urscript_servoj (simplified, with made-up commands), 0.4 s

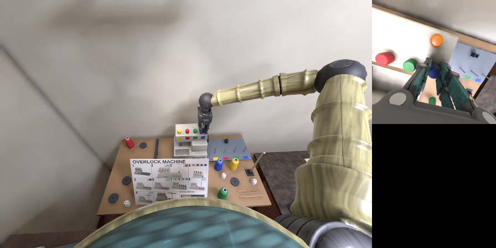R joints 107 49 51 109 92 62 -114, 694 -264 246, 0 0 -100, -18 -98 0, 22. Torso joints 832. Base. Head -13 46. Camera 128 -18 922, 68 -16 -72, -22 -97 0
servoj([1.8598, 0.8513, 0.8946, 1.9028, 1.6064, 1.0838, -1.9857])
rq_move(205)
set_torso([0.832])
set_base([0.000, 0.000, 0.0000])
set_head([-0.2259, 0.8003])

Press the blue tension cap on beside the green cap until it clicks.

servoj([1.8644, 0.8548, 0.8932, 1.9085, 1.6068, 1.0849, -1.9837])
rq_move(178)
